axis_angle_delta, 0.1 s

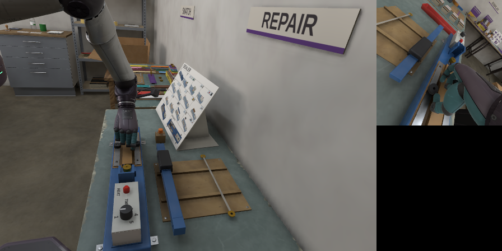R 500 72 68, 0 0 -100, -1 -100 0, 19, tips 18 23 107, 17 69 107, 6 44 74, -10 40 66, -21 39 59. Base. Camera 496 -622 511, 25 86 -45, 97 -24 8

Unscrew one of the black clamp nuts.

position: -0.6 2.2 0.0; rotation: -0.94 0.14 -0.30 0.1; gripper: 1.5; thumb: -0.3 0.3 -0.1; index: 0.0 0.0 0.0; middle: 0.0 0.0 0.0; little: 0.0 0.0 0.0
base: 0.0 0.0 -0.1
